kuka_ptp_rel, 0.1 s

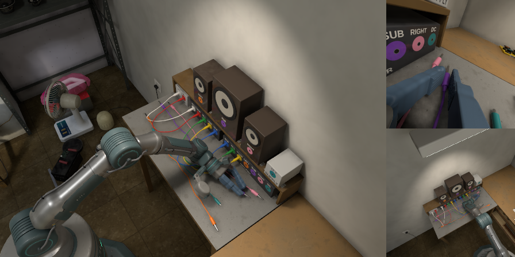R joints -17 57 79 94 -64 129, 779 -8 19, 51 -78 -37, -82 -56 6, 13. Torso joints 23. Base. Camera 456 -517 1167, 16 60 -78, 95 -30 -3

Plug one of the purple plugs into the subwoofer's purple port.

PTP_REL {A1 0.01, A2 -0.10, A3 0.14, A4 -0.04, A5 0.03, A6 -0.02}
GRIP(0.0)
